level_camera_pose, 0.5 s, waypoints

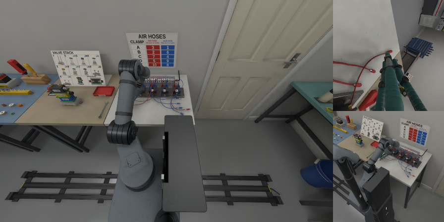R -319 645 535, -55 71 -45, 28 -35 -89, 21. Base. Head -89 52. Camera 1548, 0 79 61, 100 0 0
R420661384445571455528465411021 B500500500 E500500

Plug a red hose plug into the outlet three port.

R411669376450571450537465414021 E501500
